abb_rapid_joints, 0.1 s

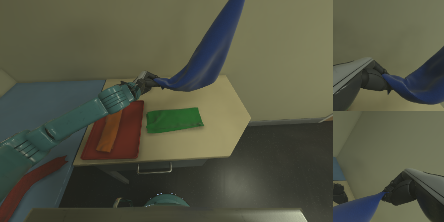R joints 111 46 -62 79 97 -66 5, 597 -200 1325, 28 36 -89, 75 49 43, 0, tips 15 42 125, 23 49 125, 5 45 124. L joints 52 35 -58 116 11 -50 114, 552 18 1029, 31 -82 -49, -95 -29 -12, 0, tips 15 -44 125, 23 -51 126, 5 -49 127. Torso joints 310. Base. Head 0 52. Camera 143 0 1359, 62 0 -78, 0 -100 0
T_ROB_R: MoveAbsJ [110.6,45.9,-61.8,79.0,97.2,-65.7,5.2], vmax, fine, tool0;
T_ROB_R: g_MoveTo 0.0;
T_ROB_R: Set_thumb [15.0,42.1,124.6];
T_ROB_R: Set_index [22.5,49.5,125.4];
T_ROB_R: Set_middle [4.7,44.6,124.2];
T_ROB_L: MoveAbsJ [52.2,34.8,-58.4,116.1,10.8,-49.9,113.9], vmax, fine, tool0;
T_ROB_L: g_MoveTo 0.0;
T_ROB_L: Set_thumb [15.2,-43.7,125.2];
T_ROB_L: Set_index [22.8,-51.0,125.9];
T_ROB_L: Set_middle [5.4,-49.3,126.6];
Set_torso [310.4];
Set_base [0.0,0.0,0.0];
Set_head [0.0,51.5];

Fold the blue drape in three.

T_ROB_R: MoveAbsJ [108.0,49.2,-61.8,80.4,96.9,-64.2,5.5], vmax, fine, tool0;
T_ROB_R: g_MoveTo 0.3;
T_ROB_R: Set_thumb [18.3,68.9,112.0];
T_ROB_R: Set_index [18.5,30.8,116.8];
T_ROB_R: Set_middle [4.7,38.2,120.3];
T_ROB_L: MoveAbsJ [59.7,37.6,-60.8,115.3,20.0,-52.2,107.6], vmax, fine, tool0;
T_ROB_L: Set_thumb [18.5,-72.9,111.8];
T_ROB_L: Set_index [18.7,-31.6,116.8];
T_ROB_L: Set_middle [5.3,-37.1,119.7];
Set_base [0.1,-0.1,0.0];
